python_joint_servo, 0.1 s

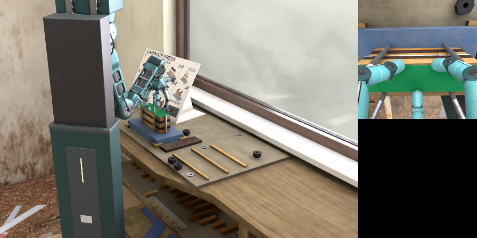R joints 27 9 122 25 -98 150, 425 -125 148, 0 0 -100, -97 -24 0, 54, tips 0 -30 152, 28 16 152, -38 22 153. Torso joints 709. Base. Camera -1611 -698 926, 91 21 -37, 22 -97 0
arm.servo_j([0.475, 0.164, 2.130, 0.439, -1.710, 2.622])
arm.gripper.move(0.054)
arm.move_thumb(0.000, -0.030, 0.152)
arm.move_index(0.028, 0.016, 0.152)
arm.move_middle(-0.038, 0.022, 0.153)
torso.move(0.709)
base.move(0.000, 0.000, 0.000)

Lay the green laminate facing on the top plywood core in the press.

arm.servo_j([0.476, 0.163, 2.131, 0.441, -1.709, 2.622])
arm.gripper.move(0.073)
arm.move_thumb(0.000, -0.048, 0.153)
arm.move_index(0.041, 0.024, 0.152)
arm.move_middle(-0.041, 0.024, 0.152)
